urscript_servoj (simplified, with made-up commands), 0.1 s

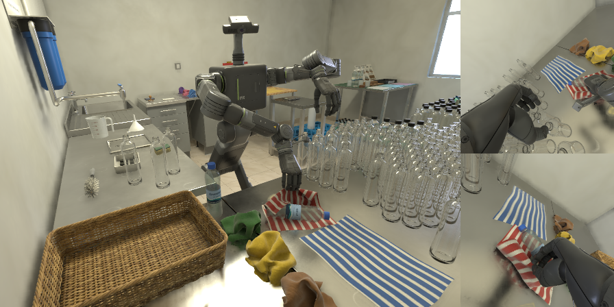R joints 84 26 -115 91 42 -70 110, 538 -142 89, 2 -1 -100, 91 -42 2, 0, tips 17 47 121, 22 58 125, 4 53 124, -12 51 122, -28 53 110. L joints 98 31 -83 103 67 -81 61, 503 54 363, 0 0 -100, -98 22 0, 45, tips 15 -17 124, 21 -77 125, 4 -77 125, -13 -77 121, -28 -79 110. Torso joints 363. Base. Camera 1122 -833 604, -77 51 -38, 57 82 -4
right: servoj([1.4669, 0.4546, -2.0003, 1.5872, 0.7376, -1.2301, 1.9134])
right: rq_move(255)
right: set_thumb([0.017, 0.047, 0.121])
right: set_index([0.022, 0.058, 0.125])
right: set_middle([0.004, 0.053, 0.124])
right: set_ring([-0.012, 0.051, 0.122])
right: set_little([-0.028, 0.053, 0.110])
left: servoj([1.7135, 0.5349, -1.4446, 1.8057, 1.1670, -1.4125, 1.0717])
left: rq_move(135)
left: set_thumb([0.015, -0.017, 0.124])
left: set_index([0.021, -0.077, 0.125])
left: set_middle([0.004, -0.077, 0.125])
left: set_ring([-0.013, -0.077, 0.121])
left: set_little([-0.028, -0.079, 0.110])
set_torso([0.363])
set_base([0.000, 0.000, 0.0000])

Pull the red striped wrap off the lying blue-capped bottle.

right: servoj([1.4681, 0.4556, -2.0003, 1.5939, 0.7363, -1.2325, 1.9126])
right: set_thumb([0.018, 0.063, 0.112])
right: set_index([0.020, 0.043, 0.119])
right: set_middle([0.004, 0.049, 0.122])
right: set_ring([-0.012, 0.052, 0.122])
left: set_thumb([0.015, -0.016, 0.124])
set_base([0.000, 0.000, -0.0002])
